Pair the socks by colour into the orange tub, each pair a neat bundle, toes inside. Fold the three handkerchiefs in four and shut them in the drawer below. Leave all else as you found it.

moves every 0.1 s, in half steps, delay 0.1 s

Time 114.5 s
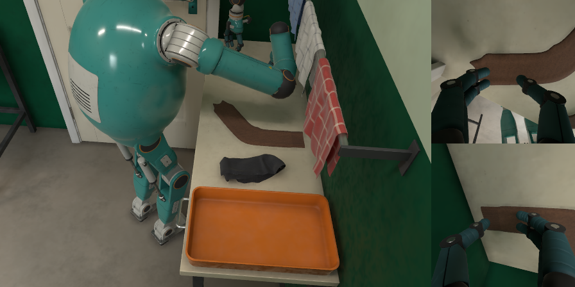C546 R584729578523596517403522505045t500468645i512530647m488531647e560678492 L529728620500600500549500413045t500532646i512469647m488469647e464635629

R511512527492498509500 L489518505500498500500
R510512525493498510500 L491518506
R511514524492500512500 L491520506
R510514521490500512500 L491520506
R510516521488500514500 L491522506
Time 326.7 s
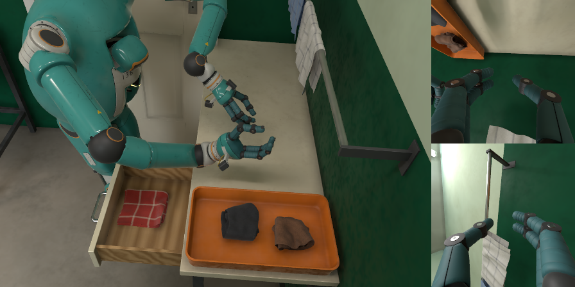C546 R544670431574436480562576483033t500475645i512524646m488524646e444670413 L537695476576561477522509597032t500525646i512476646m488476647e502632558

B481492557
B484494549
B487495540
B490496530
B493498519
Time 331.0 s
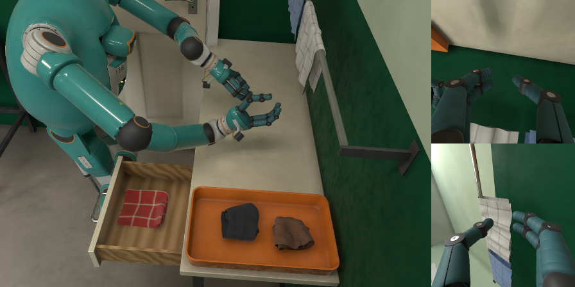C546 R550670458576436494564577495033t500475645i512524646m488524646e455670421 L535694501580560494503506600032t500525646i512476646m488476647e474681574

R504500502 L508490503521500486500
R504500502 L510488505525500484500
R504500502 L515486507526498482500
R504500502 L514486505528498479500
R504500502 L512486505528498481500
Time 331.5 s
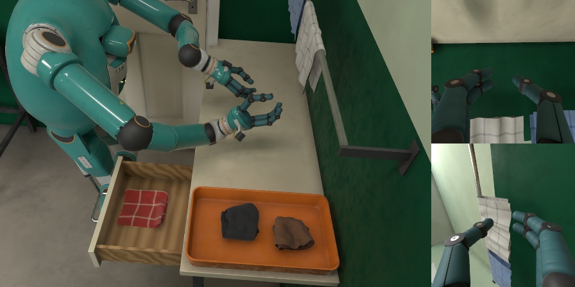C546 R551670458576436494564577495033t500475645i512524646m488524646e456670422 L539691502588547507501483599032t500525646i512476646m488476647e476676571

R504500502 L513486507528500481500
R504500502 L515486507528500481500
R504500502500498500500 L515486507528498481500
R504500502 L513486507528498481500
R504500502 L513488507528498481500
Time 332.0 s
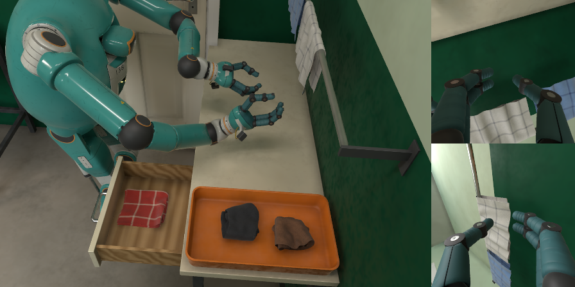C546 R552670458576436495564577496033t500475645i512524646m488524646e456670423 L543686505595525519494455589032t500525646i512476646m488476647e478671568

R504500502 L515486507528500481500
R506498501 L515486507528500481500
L515486507528498481500
R504500502 L513488507526498482500
R504500500 L515488507526500482500
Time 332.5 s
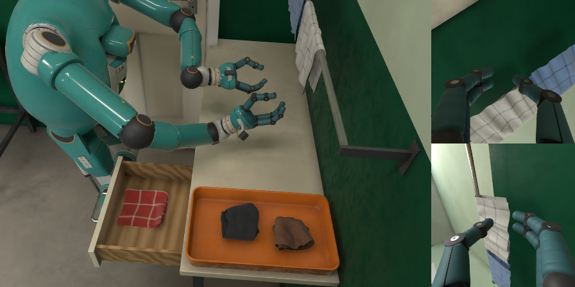C546 R553670459576436495564577496033t500475645i512524646m488524646e457670424 L547682507597504523484436576032t500525646i512476646m488476647e479668566

R504500502 L515486509528500481500
R504500502 L515486509528498481500
R504500502 L515488509528498479500
R504500502 L515488507528500479500
R504500502 L515488509528500481500
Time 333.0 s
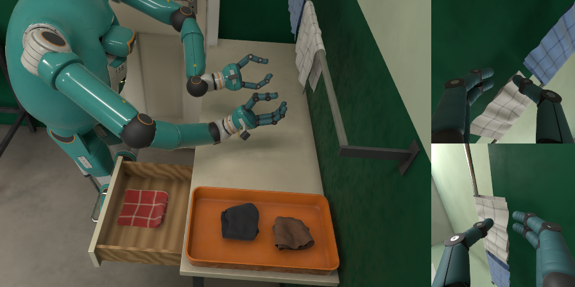C546 R555670459576436495564577496033t500475645i512524646m488524646e457671425 L551677509595477521469421553032t500525646i512476646m488476647e479666565

R504500502 L515486509526500482500
R504500502500498500500 L517486509526498482500
R504500500 L517486509528498481500e502488498
R504500500 L515486509528500481500
R504500502 L515486511528500481500
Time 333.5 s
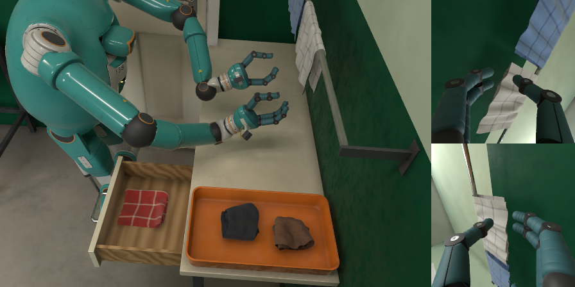C546 R556670459576436495564577496033t500475645i512524646m488524646e458670425 L556672511589455512454417531032t500525646i512476646m488476647e480664566

R504502502 L515490511528498481500
R506500501 L517486511528498481500
L517486509526498482500
R504500502 L515486509525500484500
L511490507521500486500
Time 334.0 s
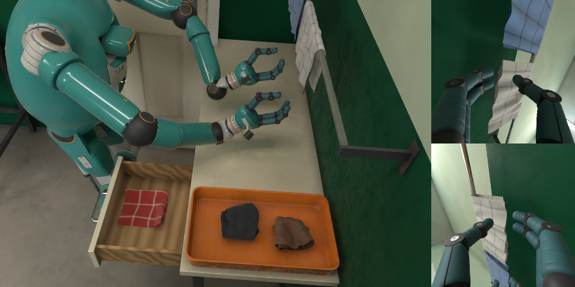C546 R557670460577436495564577496033t500475645i512524646m488524646e458671427 L560668514579439500440421509032t500525646i512476646m488476647e480663567

R502498502 L508492505517500488500
L506496501511500493500
L504496502
hold
R500502500 L500500500500500500500
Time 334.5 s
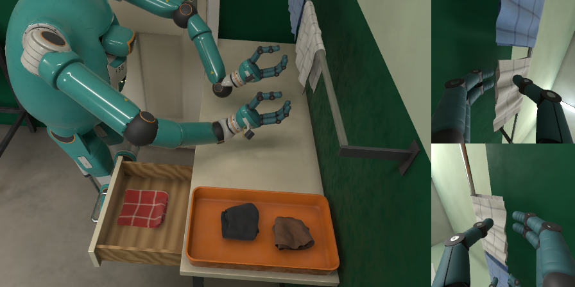C546 R557670460577436495564577496033t500475645i512524646m488524646e459671427 L561667514577436496436423504032t500525646i512476646m488476647e480663567

hold
R502500500
R508498499 L506500499
R516494499 L514496499
R524490496 L522492498
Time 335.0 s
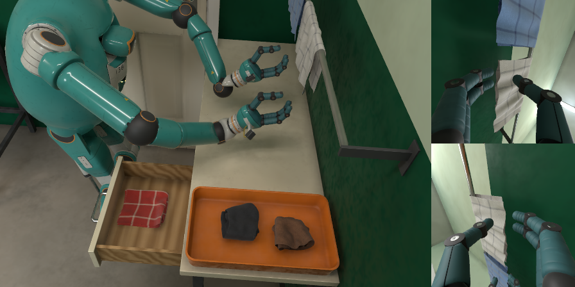C546 R560669460576436495564577496033t500475645i512524646m488524646e459671428 L563667514576436495436423504032t500525646i512476646m488476647e480663567

R528486496 L526488500
R530484497 L526486500
R528482498 L524482498
R524480498 L520482498
R518480498 L516482499
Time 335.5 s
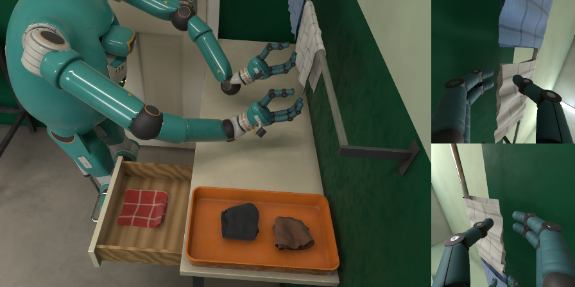C546 R567665459576436495564577496033t500475645i512524646m488524646e462669432 L569663514576436496436423504032t500525646i512476646m488476647e479663563

R512484499 L512484499
R508490499 L508488499
hold
R502498502
hold
